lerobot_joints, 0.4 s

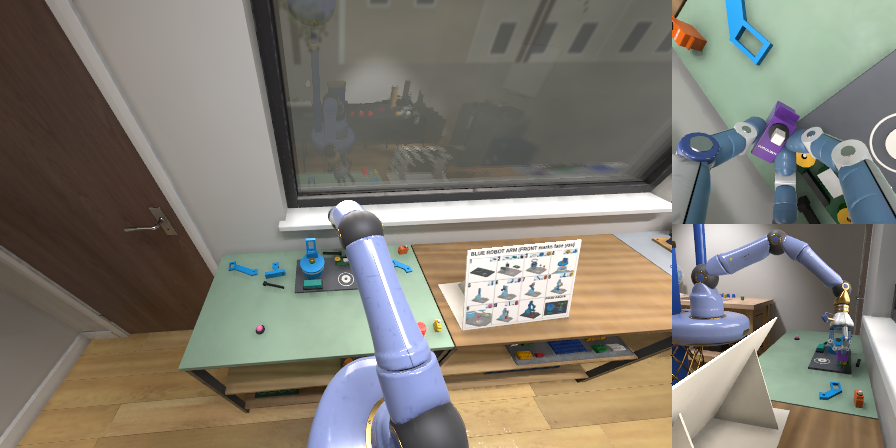R joints -14 59 -8 71 -24 52 -83, 652 -17 891, 8 -42 -90, -28 86 -43, 13, tips 0 -25 150, 7 6 146, -7 6 146. Torso joints 591. Base. Camera 24 144 1623, 74 -6 -66, -8 -100 0
{"j1.pos": -13.6, "j2.pos": 58.6, "j3.pos": -8.3, "j4.pos": 71.4, "j5.pos": -23.7, "j6.pos": 51.8, "j7.pos": -83.3, "grip.pos": 9, "thumb_x.pos": 0.0, "thumb_y.pos": -25.4, "thumb_z.pos": 150.2, "index_x.pos": 6.8, "index_y.pos": 5.7, "index_z.pos": 146.0, "middle_x.pos": -7.0, "middle_y.pos": 5.7, "middle_z.pos": 145.9, "t1.pos": 590.8, "forward.pos": 0.0, "left.pos": 0.0, "turn_left.pos": 0.0}

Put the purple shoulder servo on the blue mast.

{"j1.pos": -30.8, "j2.pos": 59.1, "j3.pos": -15.3, "j4.pos": 80.0, "j5.pos": -41.8, "j6.pos": 52.2, "j7.pos": -92.5, "grip.pos": 0, "thumb_x.pos": 0.0, "thumb_y.pos": -13.5, "thumb_z.pos": 146.5, "index_x.pos": 0.3, "index_y.pos": -0.4, "index_z.pos": 141.6, "middle_x.pos": -1.3, "middle_y.pos": -1.4, "middle_z.pos": 141.8, "t1.pos": 590.8, "forward.pos": 0.0, "left.pos": 0.0, "turn_left.pos": 0.0}
